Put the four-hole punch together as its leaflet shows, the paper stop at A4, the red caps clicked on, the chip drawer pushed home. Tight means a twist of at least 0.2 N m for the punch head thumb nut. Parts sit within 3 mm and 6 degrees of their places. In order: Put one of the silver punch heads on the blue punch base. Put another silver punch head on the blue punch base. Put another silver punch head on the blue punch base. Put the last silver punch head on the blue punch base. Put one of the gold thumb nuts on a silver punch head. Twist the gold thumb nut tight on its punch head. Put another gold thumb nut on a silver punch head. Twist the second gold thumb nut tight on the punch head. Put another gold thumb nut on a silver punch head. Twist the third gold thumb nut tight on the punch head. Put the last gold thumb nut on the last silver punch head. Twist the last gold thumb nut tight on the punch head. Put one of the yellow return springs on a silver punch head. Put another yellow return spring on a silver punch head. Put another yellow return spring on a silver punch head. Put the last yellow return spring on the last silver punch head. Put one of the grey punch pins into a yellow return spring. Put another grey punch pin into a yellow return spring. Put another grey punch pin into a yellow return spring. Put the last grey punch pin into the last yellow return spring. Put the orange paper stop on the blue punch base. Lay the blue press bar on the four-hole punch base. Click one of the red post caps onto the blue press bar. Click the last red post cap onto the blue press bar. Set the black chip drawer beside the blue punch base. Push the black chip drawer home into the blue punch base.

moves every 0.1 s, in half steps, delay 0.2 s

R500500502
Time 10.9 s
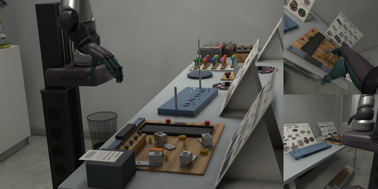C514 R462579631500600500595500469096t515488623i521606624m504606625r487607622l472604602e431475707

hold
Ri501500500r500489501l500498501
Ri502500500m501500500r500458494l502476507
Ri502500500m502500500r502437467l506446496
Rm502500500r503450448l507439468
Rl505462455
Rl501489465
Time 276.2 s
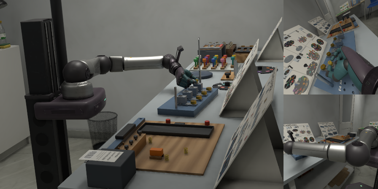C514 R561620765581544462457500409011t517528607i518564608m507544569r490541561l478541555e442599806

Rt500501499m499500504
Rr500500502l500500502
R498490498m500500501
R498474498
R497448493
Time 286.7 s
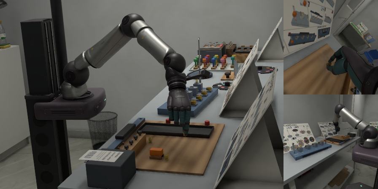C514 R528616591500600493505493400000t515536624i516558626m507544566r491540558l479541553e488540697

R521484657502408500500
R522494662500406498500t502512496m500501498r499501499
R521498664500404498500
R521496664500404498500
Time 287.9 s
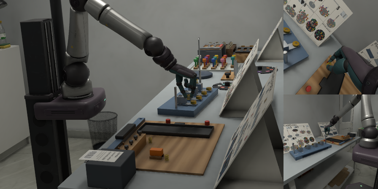C514 R540608669507600499600494506000t515536624i516558626m507545563r490543556l478541551e439511692

R522498662504406501500
R522498662504406501500
R522500660504404501500
R522500660502404500500
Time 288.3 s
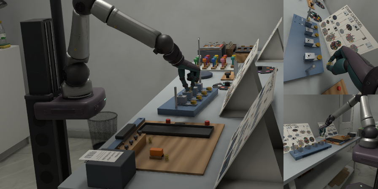C514 R544608697506600503582494557000t515536624i516558626m507545563r490543556l478541551e443514686

R522500660502406500500
R522500660500408500500
R522504652502412500500
R519512637500420500500
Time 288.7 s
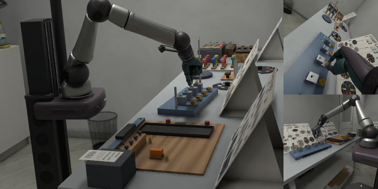C514 R548608723503600506540493591000t515536624i516558626m507545563r490543556l478541551e457521682

R513524605502438500500
R508530571500458500500
R503526537
R499518514500492498500
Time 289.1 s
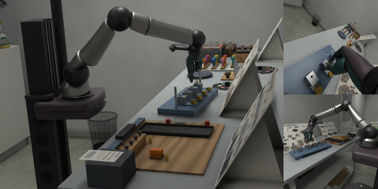C514 R551611745500600507497493600000t515536624i516558626m507545563r490543556l478541551e475532686

R497510504
hold
R498502498
hold
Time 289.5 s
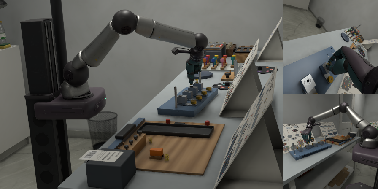C514 R551614748500600507491493599000t515536624i516558626m507545563r490543556l478541551e480536688

hold
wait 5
R499500496506500499500
R499500494510500500500
R500502492510500500500
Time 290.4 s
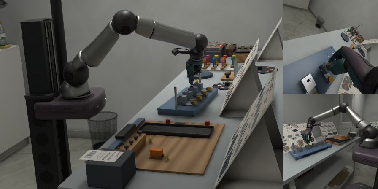C514 R551614748500600507491493599000t515536624i516558626m507545563r490543556l478541551e480536687

R499502496
R498504498
R498504500
R498506500
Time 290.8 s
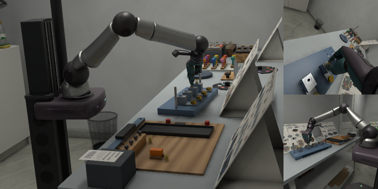C514 R552615747500599512491488599000t515536624i516558626m507545563r490543556l478541551e480537685

R498506500
R498506500
R498506500
hold
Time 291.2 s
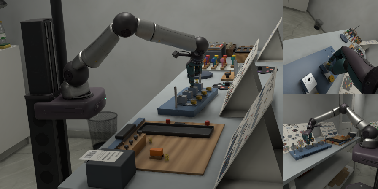C514 R552616747500599512491488599000t515536624i516558626m507545563r490543556l478541551e480538685

hold
hold
Rt502509498i502490497
Rt501503499i501497499
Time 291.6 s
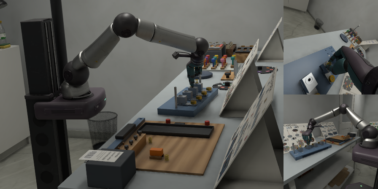C514 R552617748500599512491488599000t515536624i516559626m507545563r490543556l478541551e481538685

Rt500499500i500501500
Rt500497500i499503500
Rt500495500i499505500
Rt500492499i499508499m500499505r500498504l500499502
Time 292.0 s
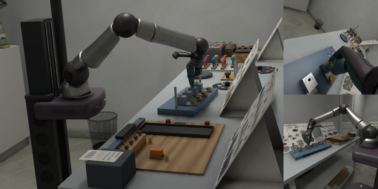C514 R552617748500599512491488599002t515535625i516560626m507545562r490543556l478541551e481538685

Rt500494500i500505500m500499504l500498505
Ri500502500m499499507r500498507l500499504
Rr500500504
Rm500500503r500500504l501500502
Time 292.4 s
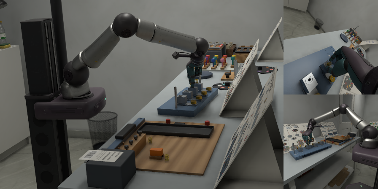C514 R552617748500599512491488599012t515528624i515567625m507544566r490541559l478540553e481538685

R498494498m500500502r500500502
R497480495m500500502r500500502l500500502
R495464487500502500500m500500502r500500502l500500502
R488452459500510500500m500500502
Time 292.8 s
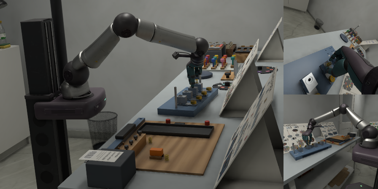C514 R552617748500599512491488599013t515527625i515567626m506543570r490541564l479540557e481538685

R481450425500518500500m500500502r500499501
R470462386500528500500
R464480360500534500500m500501502l501499501
R461494345500536502500m500501501
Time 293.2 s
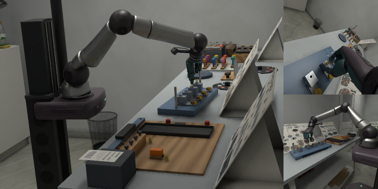C514 R550610742500599512496488599013t515527625i515567626m506543573r490541566l478540559e476534683

R459498341500538502500
R459498341498538502500
R459498341498538502500
R461500341498538502500
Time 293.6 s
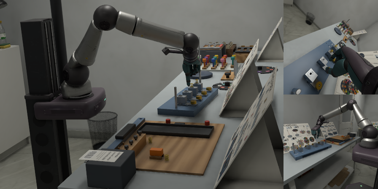C514 R545608718502599511515488598014t515527625i515567626m506544574r490540566l479539560e461529675

R461500341500538502500
R459500341500538502500
R459500341498538502500
R459500342498538502500
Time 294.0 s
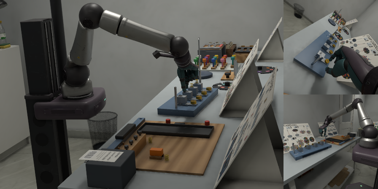C514 R539608691504599510537489592014t515527625i515567626m506544574r490540566l479539560e449526670

R461500343498538502500
R461500343498538502500
R461498341498538500500
R461498341498538500500
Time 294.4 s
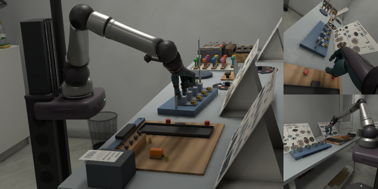C514 R532608665505600508556490582014t515527625i515567626m506544574r490540566l479539560e441527665

R461498341498538500500
R461498343498538502500
R461500345500538502500
R461500343498540502500
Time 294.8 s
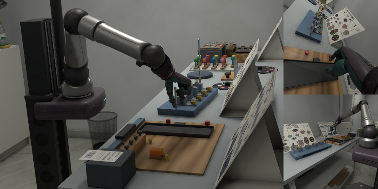C514 R526608638507600507573491568014t515527625i515567626m506544574r490540566l479539560e436531660

R461500343498540502500
R459498342498538502500
R461500345498538502500
R460512347498538502500
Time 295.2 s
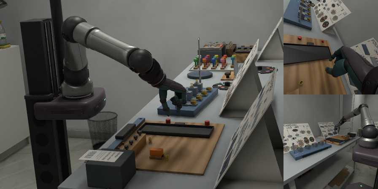C514 R520608611507600505586492550014t515527625i515567626m506544574r490540566l479539560e435537654

R464530356498536502500
R471560382498530500500
R479584416498522500500
R485588452
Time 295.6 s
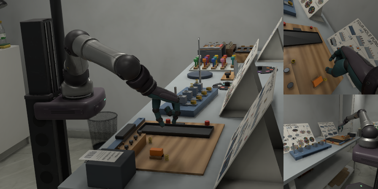C514 R513610585507600503595493530014t515527625i515567626m506544574r490540566l479539560e438550646

R492576478
R497548493
R498528500
R498512502
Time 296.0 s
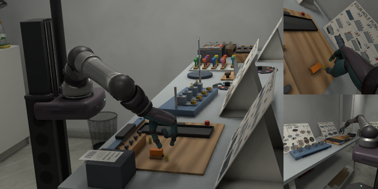C514 R511624574507600502598493521014t515527625i515567626m506544574r490540566l479539560e440563641

hold
hold
hold
R500498502
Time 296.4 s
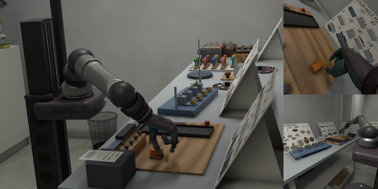C514 R511628573507600502598493521014t515527625i515567626m506544574r490540566l479539560e440565640

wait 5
R499498504
R499498506
hold
hold
hold
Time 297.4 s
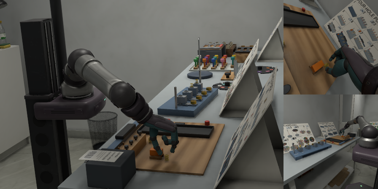C514 R511628573507600502598493521014t515527625i515567626m506544574r490540566l479539560e440565640

R500506502
R499514504
R499520504500502500500
R499520504
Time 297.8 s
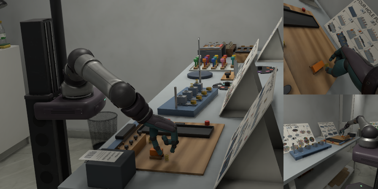C514 R511628574507600502598493521014t515527625i515567626m506544574r490540566l479539560e440564640

R497514504
hold
hold
R500498502
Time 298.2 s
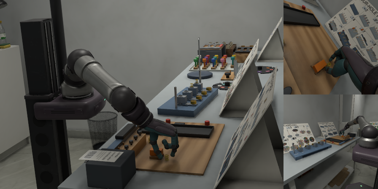C514 R511632574507600502598493520014t515527625i515567626m506544574r490540566l479539560e440565640

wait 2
Rt500506500i500494500
hold
Ri501493500
Rt500505500i501493500
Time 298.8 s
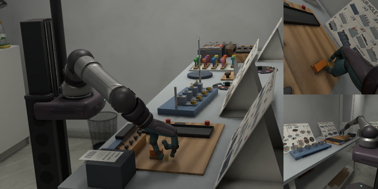C514 R511632574507600502598493520009t515530625i515564626m506544574r490540566l479539560e440565640

Rt500505500i501494500
Rt500503500i500495500
Rt500504498i500494498
Rt501509497i502490496m500500497r500500498l500500498
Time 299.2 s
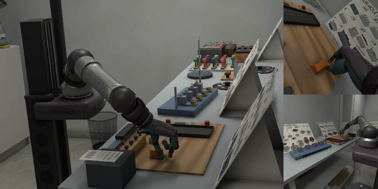C514 R511632574507600502598493520002t515534625i516558627m506544574r490540566l479539560e440565640

Rt501513496i502488495r500500497l501500497
Rm500500497r500500497
R498488502t502509497i501493497m500500497r500500497l501501497
R500472502t502505498i501496498m500500497r500500497
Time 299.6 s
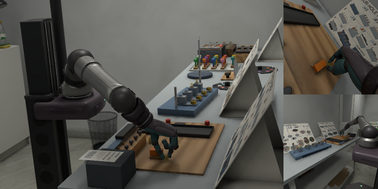C514 R511632574507600502598493520001t514534625i516556626m506544572r490540564l479539557e440565640

R499444506500498500500m500500497r500500497l500500498
R501414515500496500500m500500497r500501498l500501498
R506396538500490500500i500495499
R514392572500482500500
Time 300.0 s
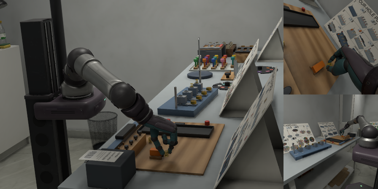C514 R511627574507600502598493520002t515534624i516557625m506544568r490540561l479539555e440564641

R521410606500472500500
R525440634500464500500
R529470649500460500500
R531488657500458500500t501506499i501493498r499501499
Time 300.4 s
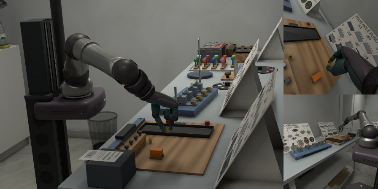C514 R513611586507600502595493531002t515534624i516557626m507544566r490541560l479541554e438551645

R530494659500458500500t501507498i501492497m500500499
R530496659502458500500t501509498i501491497m500501498r500501498l500501499
R530498659502458500500t501510497r500501498l500501498
R530498659502458500500t502512497i502490497m500501498r500501498
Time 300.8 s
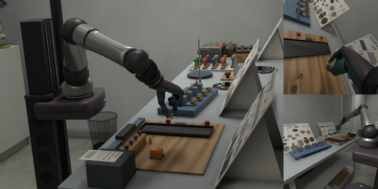C514 R519608611506600503585494552001t515534624i516556625m507544566r490541559l479541553e436538653

R530498659500458498500t501510497i501491497m500500498r500501498
R531498657500458498500t501508498i501492497l500500499
R531498657500458500500t501507498i501493497
R531498657502458500500t501504499i501495499m500500501r500500501l500500501
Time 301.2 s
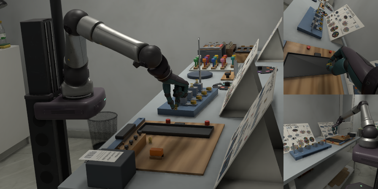C514 R524608638505600505570493571001t515535624i516557626m507545563r490542557l478542551e437531660

R531498657502458500500i501495499m500500502l501499502
R530498659502458500500m500499503r500500502
R531498657500458500500
R530498659500458500500
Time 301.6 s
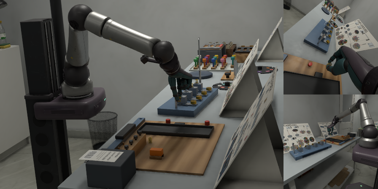C514 R530608664503600506551493586002t515534624i516557626m507545564r490542557l479541552e441527665

R531498657500458500500
R531498657500458500500
R531498657500458500500
R529500657500458498500
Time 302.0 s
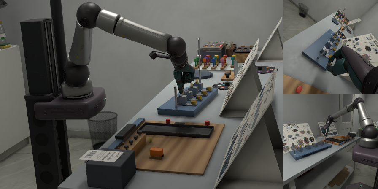C514 R535608690502600506528493596001t515534624i516557626m507544566r490542558l479541553e448525670

R528502651502460498500
R528508643502462498500
R523516617500468500500
R515526585500478500500m500500501r500499501l500500501
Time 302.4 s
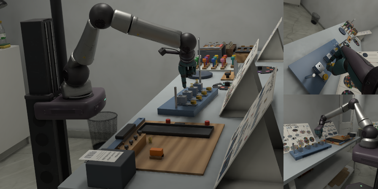C514 R540609716500600507505493600001t515534624i516557626m507544566r490542558l479541553e459527675

R508528549500486500500t501506499
R501524523t501505499
R500514508
R498508500
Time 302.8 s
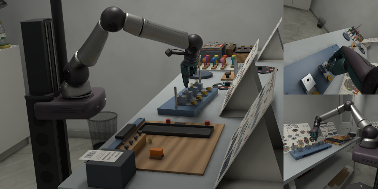C514 R543613730499600507492493599001t515534625i516557626m507544567r490541559l479541554e469531679

hold
hold
R498500500
hold
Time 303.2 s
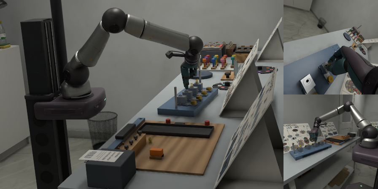C514 R543614730499600507491493599001t515534625i516557626m507544567r490541559l479541554e471533679

hold
hold
hold
R496498497
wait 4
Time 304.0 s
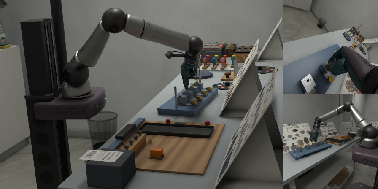C514 R543614730499600507491493599001t515534625i516557626m507544567r490541559l479541554e471533679

R495498497505500495500
R491498496510500492500
hold
R495500497
R498504500502500498500
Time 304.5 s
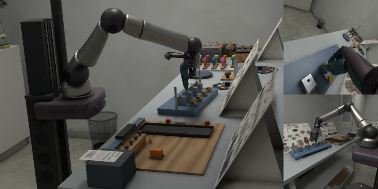C514 R543614730502599510491490599001t515534625i516557626m507544567r490541559l479541554e469533677

R498506500
R498508500
R498506500
R498506500
